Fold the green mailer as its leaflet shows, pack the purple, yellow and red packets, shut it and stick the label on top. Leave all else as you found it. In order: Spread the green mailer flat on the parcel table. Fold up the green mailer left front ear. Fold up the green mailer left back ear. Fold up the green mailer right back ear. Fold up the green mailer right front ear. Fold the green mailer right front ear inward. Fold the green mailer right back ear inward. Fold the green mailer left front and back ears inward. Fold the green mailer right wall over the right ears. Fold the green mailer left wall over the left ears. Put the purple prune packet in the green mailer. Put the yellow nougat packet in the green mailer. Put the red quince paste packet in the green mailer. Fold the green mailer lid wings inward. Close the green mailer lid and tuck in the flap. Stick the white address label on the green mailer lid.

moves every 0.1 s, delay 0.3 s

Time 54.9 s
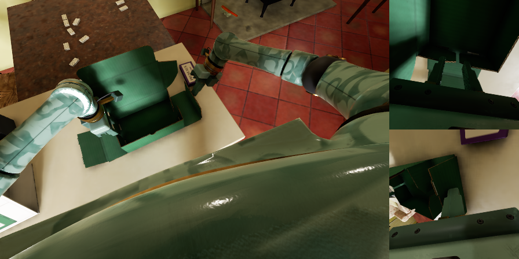C567 R499645350451584475575555538000e577580318 L424642309498600504543504410035e390583245

R498510500
R495497498
R493487497501501500500
R491482497503502501510
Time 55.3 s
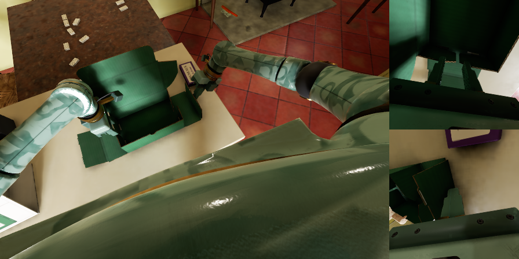C567 R499654351453585477576553538000e574583317 L424642309498600504543504410035e390583245

R490482497505503502507
R489483496506504503500
R490485496507505503500
R491487497507505503500
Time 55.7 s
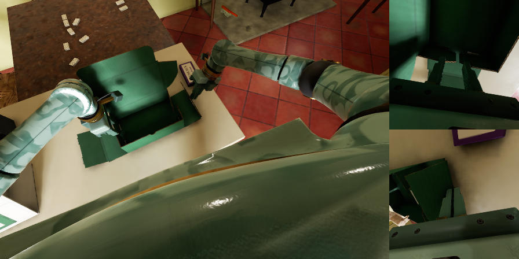C567 R498649350453586480577551539009e576581317 L424642309498600504543504410035e390583245

R493492498504503502500
R496498500501501501503
R498501501500500500506
hold
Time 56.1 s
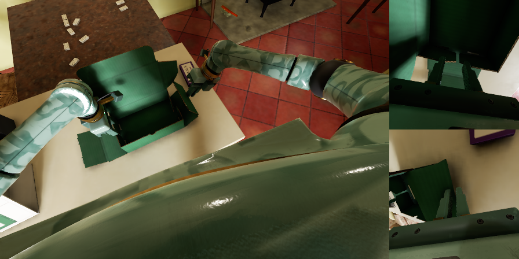C567 R495643348449585492577550539010e582580316 L424642309498600504543504410035e390583245

hold
hold
hold
hold
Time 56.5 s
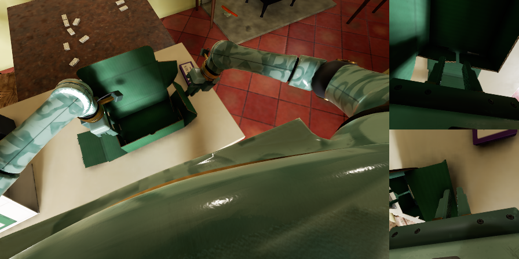C567 R494642348448585494577550539013e583580315 L424642309498600504543504410035e390583245

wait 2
R493497498505503501523
R486493495511506503536e507502495
R478493490514508504500
R474495488515508505500
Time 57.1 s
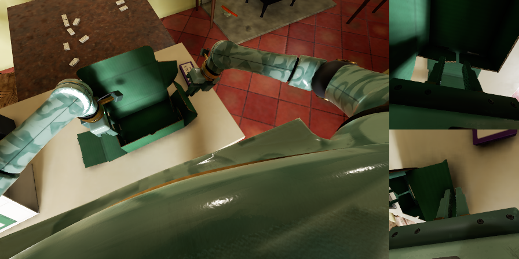C567 R494642348448585493577550539009e583580315 L424642309498600504543504410035e390583245

R473499487512507505500
R474503488510506503504
R476507489509504499500
R477510489509503495500
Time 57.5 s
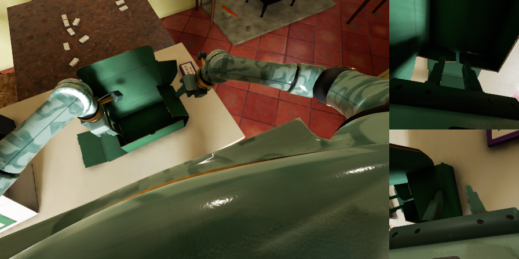C567 R486638344444581515579547540045e584583312 L424642309498600504542504410035e390583245

R484514493512502486500
R492517497515501478500
R499521502516501475500
R502524503514501476497
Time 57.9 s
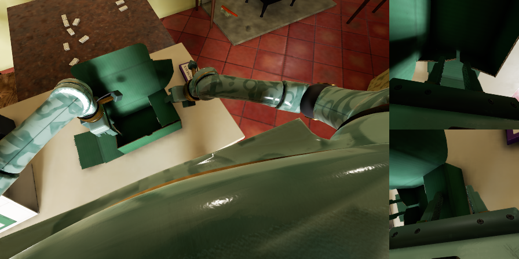C567 R477639340445578530581542541049e577592307 L424641309498600504543505410036e390583245

R503522503512501480500
R503518503509500485500e480504496
R505512503505500491500
R507507505502500496477
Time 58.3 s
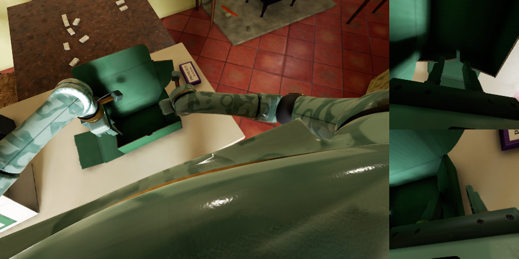C567 R476647339471583547589506545046e563597304 L424641310498600505543505410036e390583245

R508504506
R509501508500501499476
R507501506
hold
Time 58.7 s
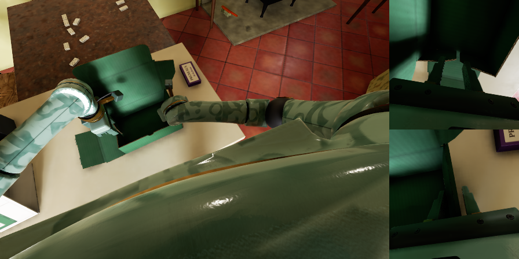C567 R477652339482582554589490545024e558599303 L425642310499600505542505410035e390583245

hold
hold
hold
R505504506 L498503495
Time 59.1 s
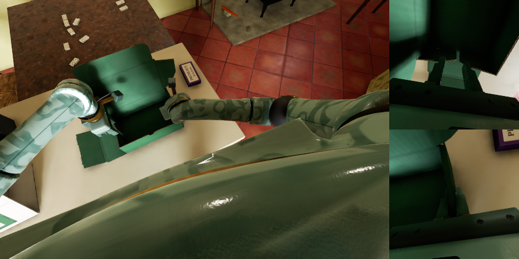C567 R478651340478583552589495546009e561598303 L425642310499600505542505409035e390583245

R505506506 L495491493496496499491
R504507505 L487484487497482498500
R503507502 L478482481499467498482
L470491478499459497500
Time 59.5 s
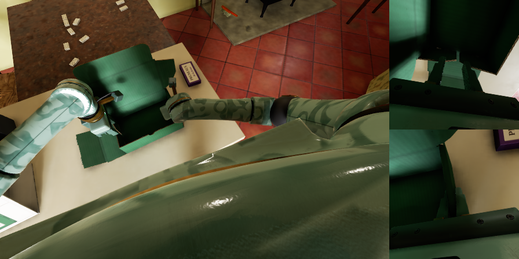C567 R478652339477583551589496546009e562598303 L424641309498600504542504409036e390583245

L465499479499457497494
L460506483499456498500
L456510485498456498496
R503507501 L453512486499456498500
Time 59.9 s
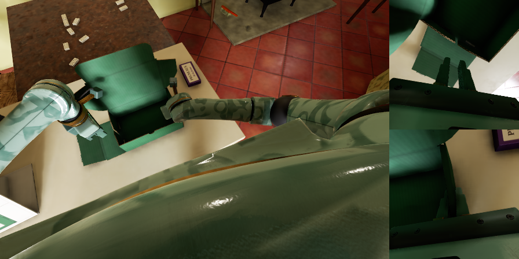C567 R478652340478583552589496545009e561598303 L416636302500600502575501433018e383578238

L454513486499457498494
L456518487499458498500
L461523490499462498500
L476530494500476499500
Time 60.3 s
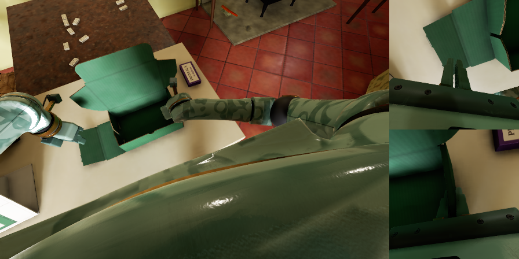C567 R479652340478583552589496545009e562598303 L398639295501600501600499492006e377574226

L492533499500489500500
L501529501
L503521501
L502511501
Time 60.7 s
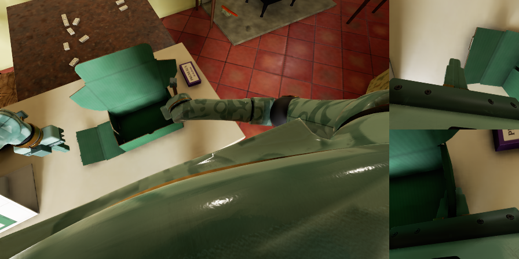C567 R479652340478583552589496545009e562598303 L383648291503600501590497543000e376574221

hold
hold
hold
L503499505501501499500
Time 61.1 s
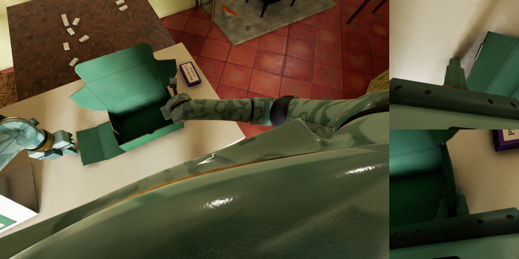C567 R478652340478583552589496545009e561598303 L384657291503600501589497545000e379578223

L506498509501501498500
L508497512501502498500
L508496512501502497500
L508492509503501493500
L508487505505500489500
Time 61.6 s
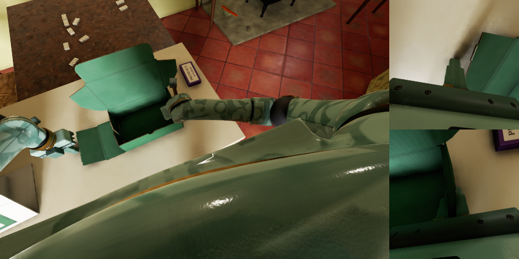C567 R478652340478583552589496545009e561598303 L385657293504600502590495544000e380579224

L510484504507500486500
L513483506508500484500
L515484507508500483500
L517485508508500483500
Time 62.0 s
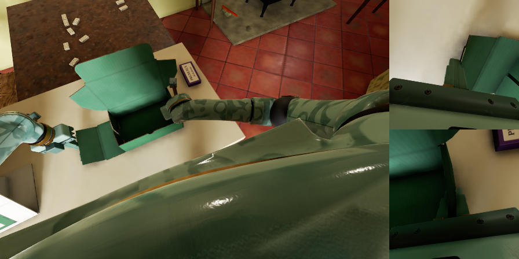C567 R478652340478583552589496545009e561598303 L388653296513599506589485542000e379578224

L518489509507500486500
L519493510506500489500
L519498510504500491500
L517503508502501493500
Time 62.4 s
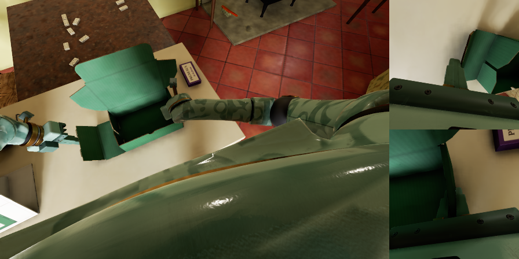C567 R478652340478583552589496545009e562598303 L394646299536592517583460540000e378577221

L510515505501501497500
L503525502500500500500
L500527500499500502500
L499523499498500503500
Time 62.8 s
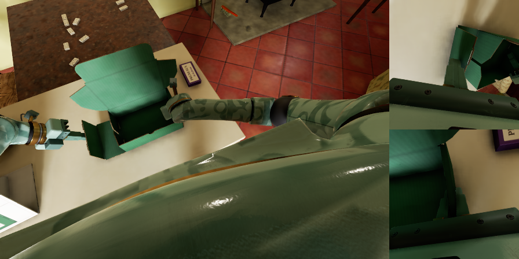C567 R478652340478583552589496545009e562598303 L402645303548585523576447536000e380579221

L501509500
L504495502500500501500
L507486503502499501500
L508482504503498502510
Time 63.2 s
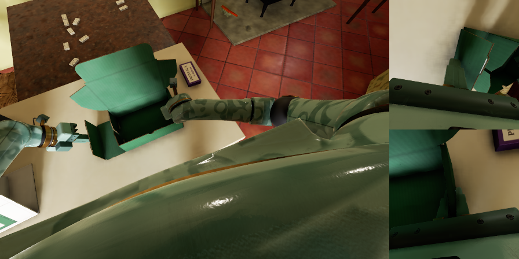C567 R479652340478583552589496545009e562598303 L402654303547585522577448537000e383583224

L509481504505497503507
L509481505506496504505e497498486
L509484505507495504500e498499486
L508486504507495504500
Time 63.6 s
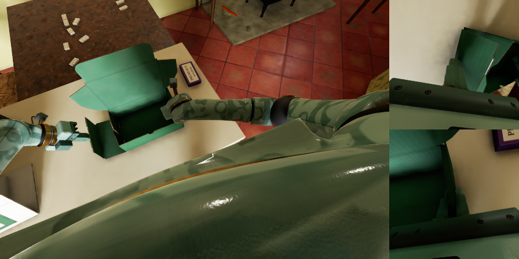C567 R479652340478582552589496545009e562598303 L403649304545586525578449537005e382582222

L505492503
hold
hold
hold
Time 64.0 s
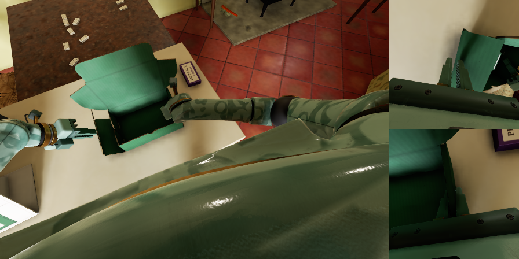C567 R479652340478582552589495545009e562598303 L407642305538586536578450537010e380580216

hold
hold
L504497503504497503517
L510493507507495506534
L517492510510493508500
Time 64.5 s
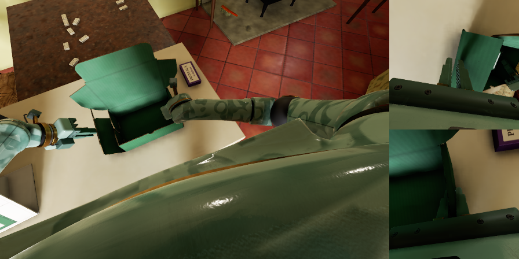C567 R479652340478582552589495545009e562598303 L407642305537585537578450537010e380580215

L522493512512492508503
L523496511511493507500
L523499511509494506500
L522502511507495505500
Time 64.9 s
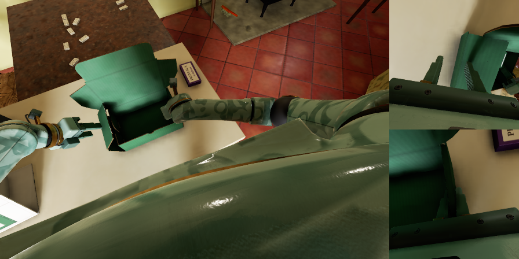C567 R479652340478582552589495545009e562598303 L411639308529584546579452538044e381582213

L520505510505497505500
L517509508501498510503
L512512505496499516500
L507513503493499522500
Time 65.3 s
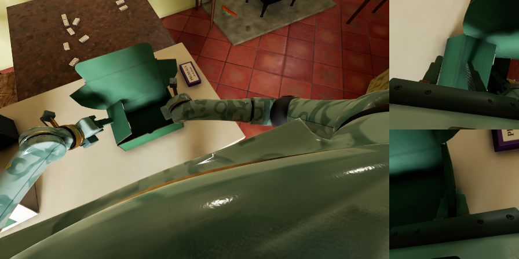C567 R479652340478582552589495545009e562598303 L420638312516578560580454538045e388590212

L502514501491499525500
L499518500491499523500
L497521499492499521500
L497519499493499517500
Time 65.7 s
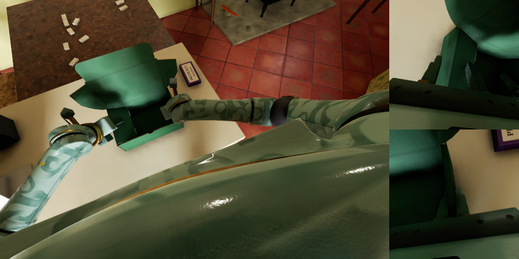C567 R478652340478582553589495545009e561598303 L426642314499581558587472540048e397597217

L497514499494500513500
L495508498497500507500
L493504497499500502475
L492502496
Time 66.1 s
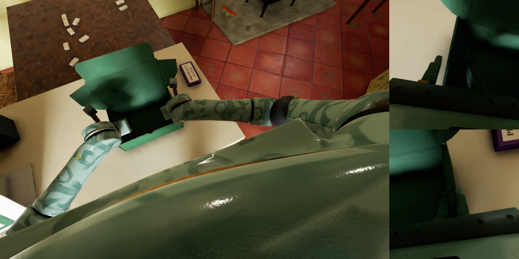C567 R478652340478582553589495545009e561598303 L425650314473583549591504542048e407603223

L491500497500500501462
hold
L497500500
L496500500
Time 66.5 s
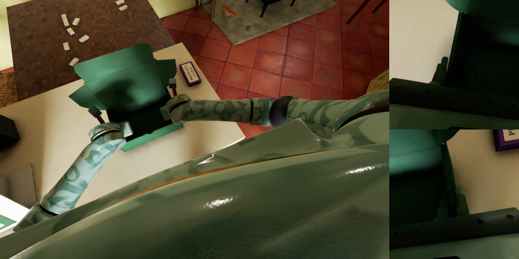C567 R478652340478582553589495545009e561598303 L423652313469583547590510542024e408603224

L496500500498498505500
hold
hold
R505509502502500493507 L496503500497498506507
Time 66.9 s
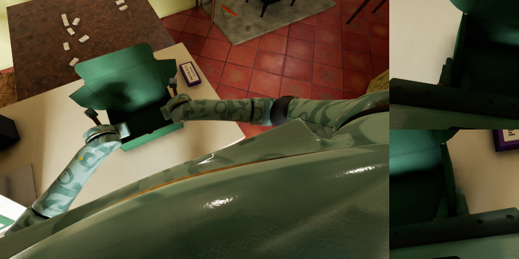C567 R478652340478582552589496545009e562598303 L423652313473583549591506541010e406602222

R505512502 L496505500
R504514502501501494507 L496507499
R504517502501501495507 L496507499
R504519501500501496507 L496508499
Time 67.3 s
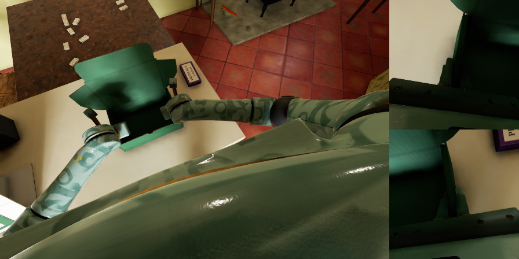C567 R478652340478582553589495545010e561598303 L423652313474583549591505541009e405602222

R504520502500501496507 L497508500498498504507
R504519502
R504517502502500497510 L497508500498499503507
R504517502502500497506
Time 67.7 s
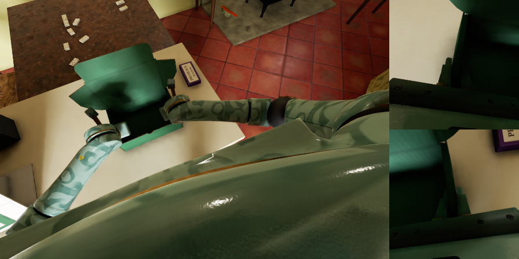C567 R478653341480582553589493545012e559598303 L422652314472583549591507541011e406602223

hold
hold
hold
hold
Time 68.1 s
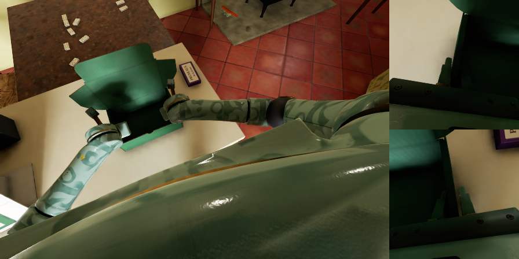C567 R478654340482584551589491545018e559598303 L422652313471583548591508541012e406602223

R502513504
R502512504 L497510500
R502510504 L497512500
R502508504 L497515500
R502507503 L497517500498499503507
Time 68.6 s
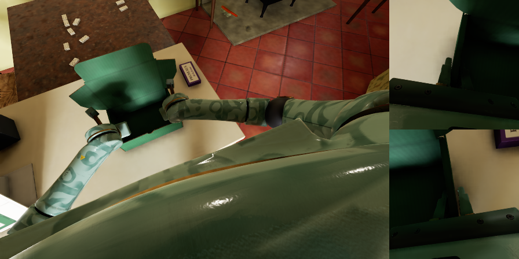C567 R479654340484585550589490546018e558598303 L422652314471583548591508541012e406602223

R501507503 L497518499
L497519499498499502507e502501504
hold
L498516500499499502510
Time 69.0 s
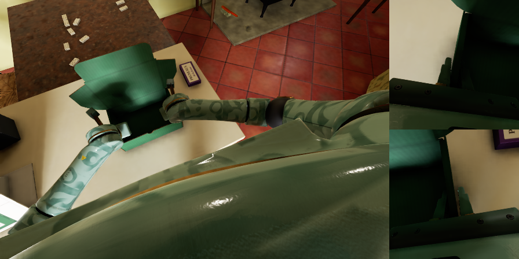C567 R479654340484584551589490545018e558598303 L422653314470582548591508541013e406602223

L497516500499499503505
hold
hold
hold
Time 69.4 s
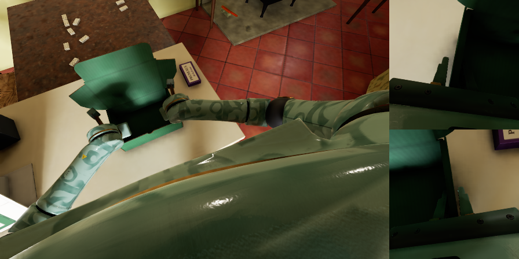C567 R479654340483584552589490545018e558598303 L422654313470584546590509542024e406602224

L498513502
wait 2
R500497499503501501516e503499500 L500505503503500502513
R499485495 L502495502503500502516
R500465488 L506479497
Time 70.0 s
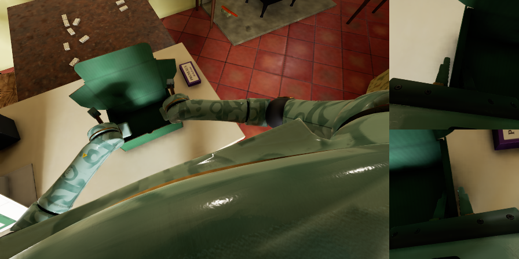C567 R479654340483584552589490545018e558598303 L422654313470584545590510542018e407602225

R505450479 L510464490503499501500
R508453479501500501500e506503493 L512458485e504503491
R506466485e503502496 L511460484e506503493
R503482493 L509468488e507504495
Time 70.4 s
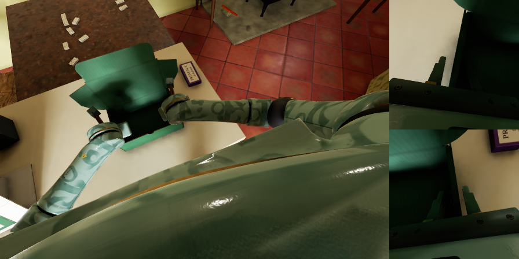C567 R479647336483583553589489545034e560599301 L424651311469583546590511541034e408603222

R502494498500500500507 L505478491
R508498503499500500500 L497486492499499499500
R518498508498501500523 L487490492497499497503
R533497514495501499500 L474488487494500495500
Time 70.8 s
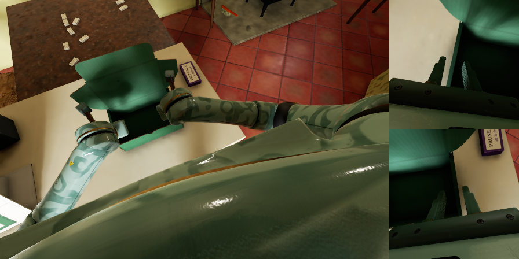C567 R481632330482583554589490545034e562600299 L428634306469583547590511542034e410604219

R545496520493502499520e542484510 L463483482492500493504e476487489
R553495525491502499500e549476512 L454480479491499492500e468482488
R553494530490502500512e547472512 L450478478490499491500e465477488
R540495541490503499500e529474516 L452478478490499491500
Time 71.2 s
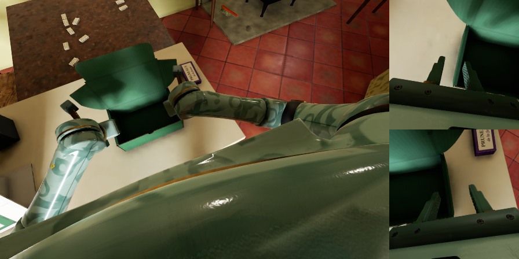C567 R489631333483585551589491544059e569598300 L422628302472586543590509542037e408603217

R521497552489503499500 L457480480491500491500
R497499557489503499500 L466486485493500493503
R480500558490502499500 L477491491495499496500
R471501556491502498500 L489495495
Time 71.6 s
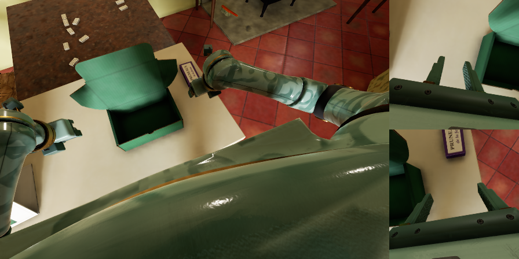C567 R509629347485591539591496542091e586588306 L403619293482594531591503542038e394595212

R470504554492502499500
R474514546494502499500
R480524535496501499500
R489527519498501499500
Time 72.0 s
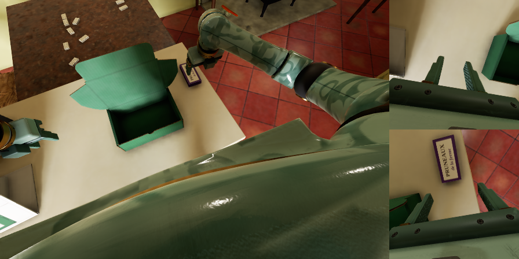C567 R504629371488596525592502539091e571583317 L393615289489597523591501542041e386587209

R496523506
R499514500
hold
hold
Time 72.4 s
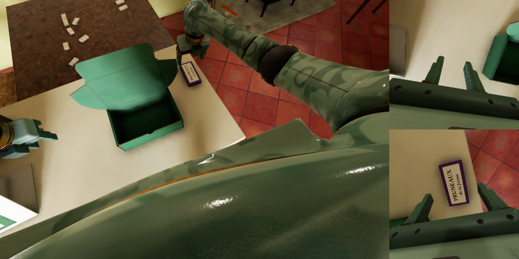C567 R496637386489598517593504536091e550577323 L393615288488597523590501543041e386587209

hold
R501500499
hold
R500505499500500500497
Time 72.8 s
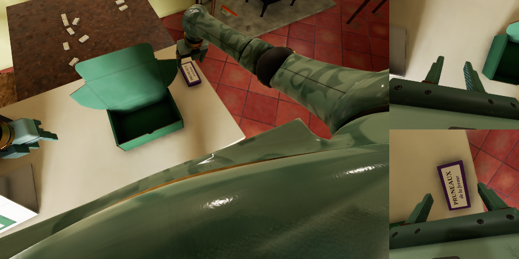C567 R496640386489598518593504536091e549578323 L392615289488597523590501543041e386587209

R499514499500500500496 L500500500
R499523499
R500530498500500500497
R500529498
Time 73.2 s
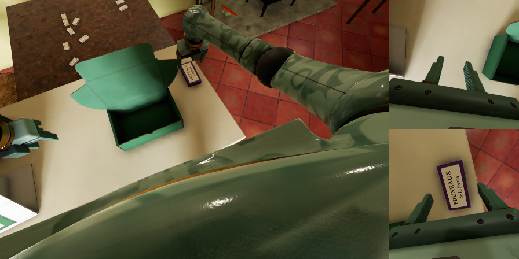C567 R496641386489598518593504536088e549578322 L392615289488597523590501543041e386587209

R500522499501500500497
R500513500
R500505500500500500497
hold
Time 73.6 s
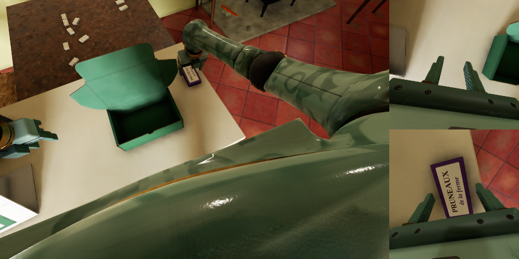C567 R496652386489598517593504536084e544580321 L392615289488597523590501543041e386587209

R500499500500500500497
hold
R501500499500500500497
hold
